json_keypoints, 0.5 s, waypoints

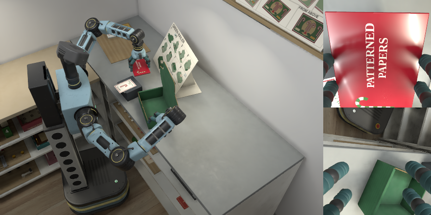R 395 -318 163, -27 51 -82, -39 72 57, 63, tips 18 -39 131, 19 40 131, -19 40 131, -19 -40 131. L 448 205 129, -1 1 -100, 100 0 -1, 94, tips 19 54 131, 19 -56 132, -19 -56 132, -19 54 131. Base. Camera 124 -1299 1394, 20 65 -73, 95 -31 -2
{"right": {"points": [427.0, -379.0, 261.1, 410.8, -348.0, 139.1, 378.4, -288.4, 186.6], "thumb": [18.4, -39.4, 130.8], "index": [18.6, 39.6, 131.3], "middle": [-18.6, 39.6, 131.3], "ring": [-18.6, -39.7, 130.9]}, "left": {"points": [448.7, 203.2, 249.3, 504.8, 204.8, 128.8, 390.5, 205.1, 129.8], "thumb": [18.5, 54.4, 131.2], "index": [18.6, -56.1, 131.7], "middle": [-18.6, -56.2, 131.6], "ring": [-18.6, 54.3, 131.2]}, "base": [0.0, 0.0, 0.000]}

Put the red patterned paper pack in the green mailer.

{"right": {"points": [426.9, -379.7, 260.8, 410.7, -348.7, 138.7, 378.3, -288.9, 186.5], "thumb": [18.4, -39.0, 130.7], "index": [18.6, 39.7, 130.5], "middle": [-18.6, 40.2, 130.4], "ring": [-18.6, -39.9, 130.5]}, "left": {"points": [458.8, -22.8, 235.0, 508.3, -23.3, 114.9, 408.9, -20.7, 115.1], "thumb": [18.5, 41.4, 132.3], "index": [18.6, -33.0, 133.2], "middle": [-18.6, -33.1, 133.1], "ring": [-18.6, 30.8, 132.0]}, "base": [0.0, 0.2, 0.000]}
